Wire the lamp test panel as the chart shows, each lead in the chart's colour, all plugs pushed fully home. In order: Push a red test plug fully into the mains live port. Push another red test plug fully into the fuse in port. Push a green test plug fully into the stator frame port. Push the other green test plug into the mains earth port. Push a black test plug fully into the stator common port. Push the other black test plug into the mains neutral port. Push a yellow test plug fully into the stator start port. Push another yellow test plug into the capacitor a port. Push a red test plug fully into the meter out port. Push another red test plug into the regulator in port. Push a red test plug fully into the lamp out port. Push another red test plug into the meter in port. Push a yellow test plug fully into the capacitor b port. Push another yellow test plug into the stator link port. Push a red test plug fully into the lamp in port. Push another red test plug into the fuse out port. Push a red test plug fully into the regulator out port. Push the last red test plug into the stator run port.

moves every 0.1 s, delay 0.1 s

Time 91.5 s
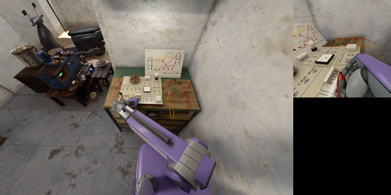C555 R476686379503567574600500496000t518535604i520557603m506536586r491531578l482532570e465648325 E502555

Rt502518489m500498496r500499496l502499496
Rt502519489i503484488m500498496r500499496l501499496
Rm500499496r500499496l501499496
Rt502519488m500499496r500499496l501500496
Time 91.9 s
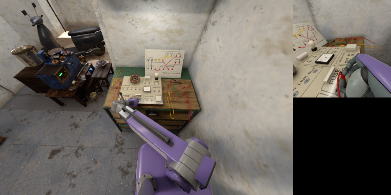C555 R476686379503567575600500496000t518536604i520556603m507533580r492530572l483530563e465648325 E502555

Rm500499496r500499496l501500497
R501500500i504483487m500499496r500499496l501500497
R501501500m500499496r500499496
R501502500
R501503499m500500497r500500496l500501499
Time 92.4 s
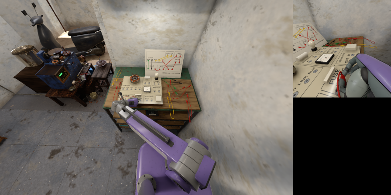C555 R476686380503567575600500496000t518536604i519556603m507532575r492528568l484530559e465648325 E502555

R501503499
R501504500
Rm500501498r500500497
R501505500
